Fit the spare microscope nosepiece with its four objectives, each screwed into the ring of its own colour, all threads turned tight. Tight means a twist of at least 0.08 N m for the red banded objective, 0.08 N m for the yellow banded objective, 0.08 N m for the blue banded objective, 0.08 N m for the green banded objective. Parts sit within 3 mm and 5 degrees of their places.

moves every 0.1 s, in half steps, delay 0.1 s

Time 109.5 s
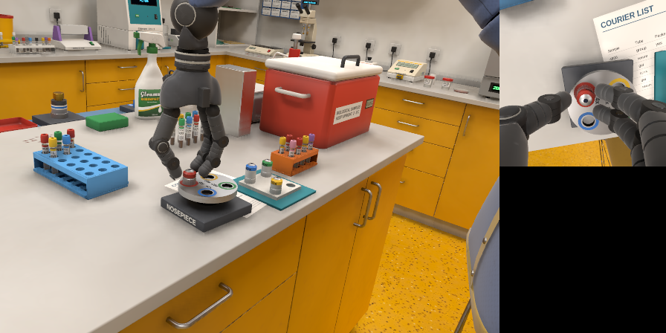C521 R477570431500600500573500568028t500474677i515524678m485525678e549426493

R504498497499398502500
R504498497499398502500e508474470
R505502496498398499500
R504504497498404499500
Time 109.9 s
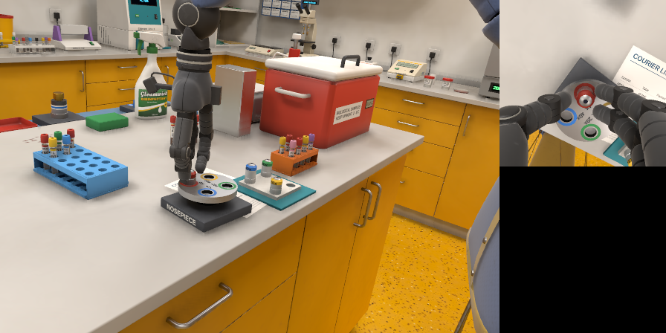C521 R478571431500600500506500600028t500474677i515524678m485525678e551420486

R503508499500424500500e491512509
R503510499500448500500e485532531
R501508498500472500500e488526525
R501500498
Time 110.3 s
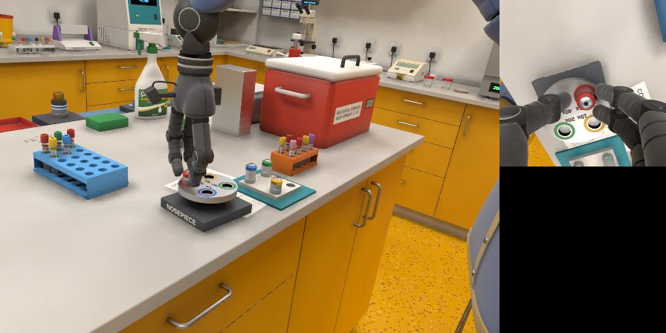C521 R478573431500600500451500587028t500474677i515524678m485525678e550420486

hold
hold
hold
R501500498t500502500i500499500m500499500e495514513
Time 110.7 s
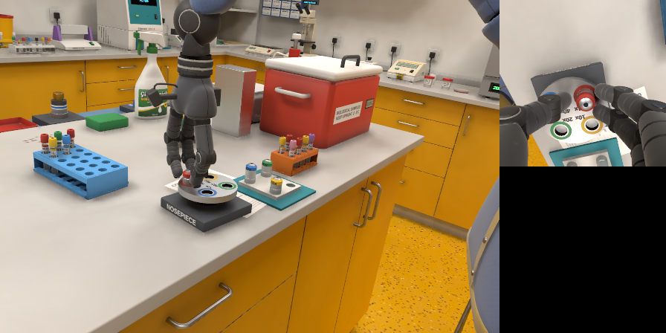C521 R478573431500600500447500585028t500474677i515525678m485525678e550421487

R501502498t500505500i500495500m500496500e493522521
R501502498t500505500e490524522
R499500497t500505500i500495500m500496500e491522520
R500498496500504500500t500505500i500495500m500496500
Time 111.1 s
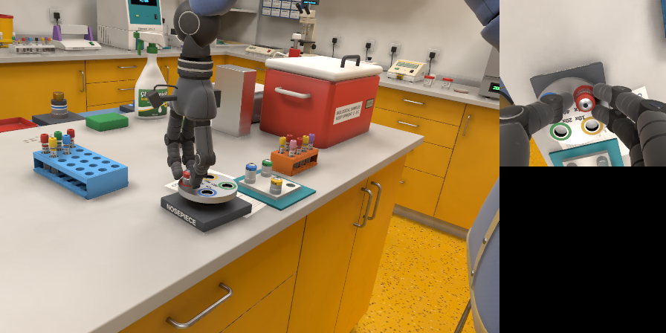C521 R478573431500600500447500585021t500478677i515521678m485522678e549424490

R502500497500510500500t500505500i500495500m500496500
R502498497500522500500t500502500i500495500m500501500
R499498497500540500500t500503498i500498499m500497499
R499498497500566500500t500509496i500494497m500493497
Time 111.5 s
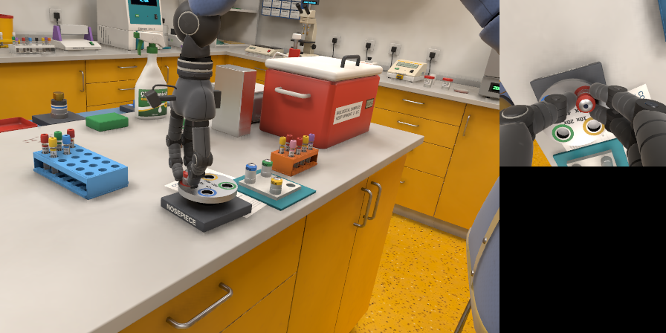C521 R478574431500600500455500589015t500481677i515518679m485520678e548426492

R499498497502590501500t500515493i500490495m500488495e490528522
R499498497503600499500t500515494i500489496m500488496
R499496497501602498500i500489496
R499496497500602500500e490532526
